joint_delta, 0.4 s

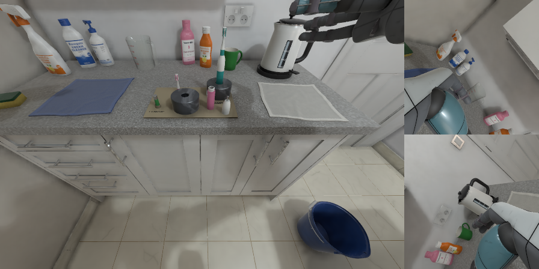R joints 85 56 -11 143 -129 87 -37, 649 -216 264, 65 74 -17, 67 -66 -33, 119, tips 21 -14 152, 30 130 154, 6 130 155. L joints 57 88 23 143 68 -72 147, 580 309 330, 73 -64 -23, -60 -77 23, 52, tips 22 -6 153, 21 -102 154, 9 -54 93. Torso joints 270. Base. Camera 261 2 308, 68 2 -73, 2 -100 0

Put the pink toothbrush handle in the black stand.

R501499498499499500499500t500500500 L366699489494496722531478t499482500i501511500m500500499
